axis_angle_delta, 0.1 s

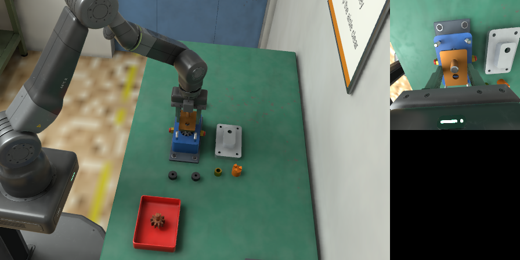R 498 295 101, 0 0 -100, 100 5 0, 53. Base. Camera 591 -696 1175, -4 66 -75, 99 14 6

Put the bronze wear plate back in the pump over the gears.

position: 0.0 -0.1 -0.4; gripper: 4.3
